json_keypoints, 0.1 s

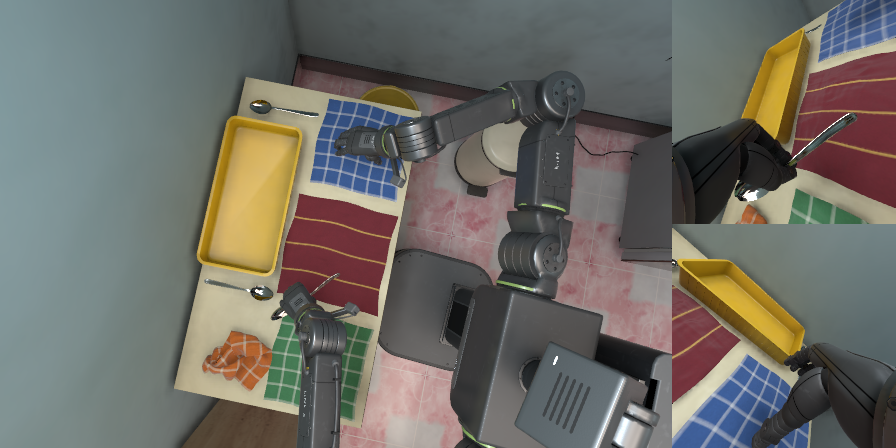R 451 -346 142, 0 0 -100, 100 0 0, 81, tips 13 -10 103, 18 89 104, 3 90 105, -11 90 102, -24 88 86. L 486 6 121, -6 18 -98, -81 57 16, 0, tips 13 -33 104, 18 -41 105, 3 -41 104, -11 -41 102, -24 -40 92. Base. Camera 442 -116 995, 2 -7 -100, -97 -26 0
{"right": {"points": [451.5, -346.3, 261.7, 400.8, -346.0, 141.8, 501.4, -346.1, 141.6], "thumb": [12.5, -10.3, 103.3], "index": [17.8, 89.0, 104.3], "middle": [3.3, 89.6, 105.3], "ring": [-10.6, 89.9, 102.2], "little": [-23.7, 87.8, 85.8]}, "left": {"points": [493.1, -16.4, 239.1, 477.5, 11.4, 123.0, 493.6, 0.0, 119.8], "thumb": [13.1, -33.2, 104.0], "index": [18.1, -41.4, 105.3], "middle": [3.4, -41.1, 103.9], "ring": [-10.9, -41.3, 102.4], "little": [-23.5, -39.5, 91.7]}, "base": [0.0, 0.0, 0.000]}

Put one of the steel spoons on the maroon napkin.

{"right": {"points": [451.4, -346.0, 261.8, 400.8, -345.8, 141.9, 501.4, -345.9, 141.7]}, "left": {"points": [473.9, -40.6, 235.8, 449.9, -13.8, 120.8, 467.5, -22.3, 116.9], "thumb": [15.4, -43.8, 100.2], "index": [17.2, -39.1, 103.6], "middle": [3.4, -41.7, 104.1], "ring": [-10.1, -38.9, 101.2], "little": [-23.1, -39.7, 91.8]}}
